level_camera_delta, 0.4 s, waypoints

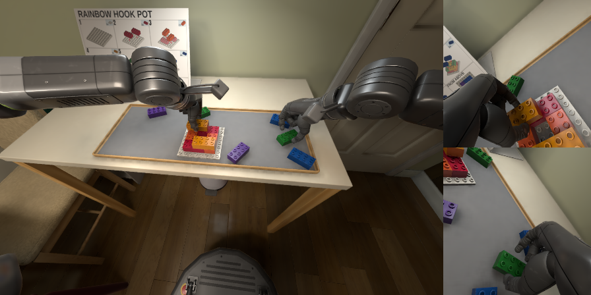R 191 338 308, 0 100 0, -40 0 91, 25, tips 15 19 124, 15 75 125, 6 43 74, -10 40 66, -21 39 60. L -83 322 343, 0 100 0, -11 0 -99, 16, tips 15 -25 124, 15 -67 125, 6 -45 63, -11 -42 56, -22 -42 51. Base. Head 6 39. Camera 1200, -2 80 61, 100 3 0

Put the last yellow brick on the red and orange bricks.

R501512501500500500499t500500500i500500500m500500500r500500500l500500500 L500504501500500500485t501485496i502515496m500500500r500500500l501500500 B500500500 E500500
